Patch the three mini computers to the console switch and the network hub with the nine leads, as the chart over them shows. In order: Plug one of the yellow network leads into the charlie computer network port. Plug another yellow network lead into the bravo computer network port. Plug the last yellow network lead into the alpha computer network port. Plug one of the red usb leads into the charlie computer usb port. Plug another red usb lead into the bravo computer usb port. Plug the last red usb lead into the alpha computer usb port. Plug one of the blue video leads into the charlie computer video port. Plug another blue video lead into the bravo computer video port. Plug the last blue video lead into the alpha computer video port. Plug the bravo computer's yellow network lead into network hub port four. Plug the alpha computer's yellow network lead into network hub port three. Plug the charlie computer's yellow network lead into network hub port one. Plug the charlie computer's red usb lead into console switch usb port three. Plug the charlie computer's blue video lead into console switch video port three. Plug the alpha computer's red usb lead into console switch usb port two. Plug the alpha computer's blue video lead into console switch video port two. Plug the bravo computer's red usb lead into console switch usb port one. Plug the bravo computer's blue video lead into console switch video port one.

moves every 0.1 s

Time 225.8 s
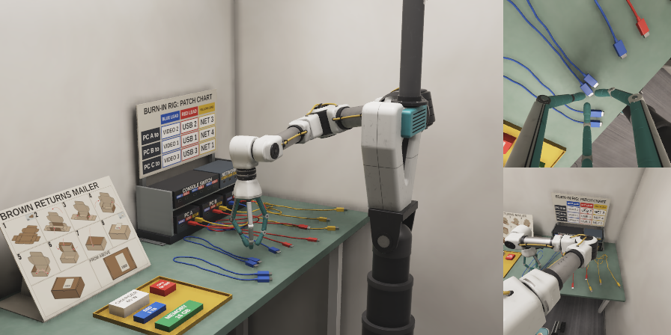C514 R500678712506600497591494458021t500489700i521512700m487508700e561595778

hold
R501500499500500501500
R500499499
hold
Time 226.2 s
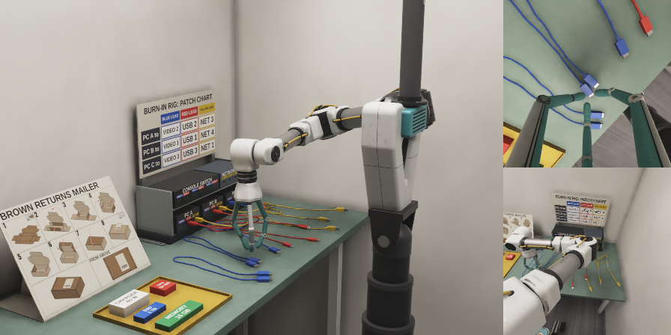C514 R500679712505600497591494459021t500489700i521512700m487508700e561596778

R500500499500500499500
R498501503497501496500
R495504508494503491500
R492509514489506483500
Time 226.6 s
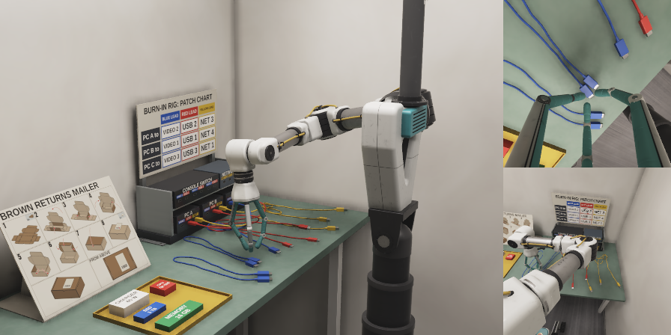C514 R499680713511599492589487457021t500489700i521512700m487508700e561596778

R490513517484509475500
R489516518480510471500
R490518516479510472500
R493518511484507481500
